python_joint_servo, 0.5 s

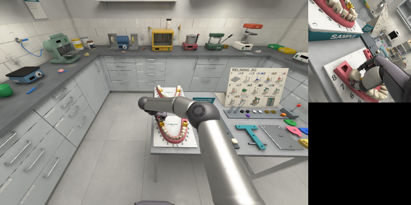R joints 107 2 52 69 -85 -90 137, 558 -36 31, 0 0 -100, 23 -97 0, 18, tips 12 17 104, 13 58 105, 5 38 53, -9 36 46. Torso joints 763. Base. Camera 135 1 566, 74 1 -67, 2 -100 0
arm.servo_j([1.862, 0.033, 0.905, 1.201, -1.483, -1.568, 2.385])
arm.gripper.move(0.018)
arm.move_thumb(0.012, 0.017, 0.104)
arm.move_index(0.013, 0.058, 0.105)
arm.move_middle(0.005, 0.038, 0.053)
arm.move_ring(-0.009, 0.036, 0.046)
torso.move(0.763)
base.move(0.000, 0.000, 0.000)

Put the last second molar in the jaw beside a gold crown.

arm.servo_j([1.974, 0.137, 0.903, 1.373, -1.498, -1.544, 2.340])
arm.gripper.move(0.033)
arm.move_thumb(0.012, 0.007, 0.104)
arm.move_index(0.013, 0.071, 0.105)
arm.move_middle(0.005, 0.036, 0.060)
arm.move_ring(-0.008, 0.034, 0.053)
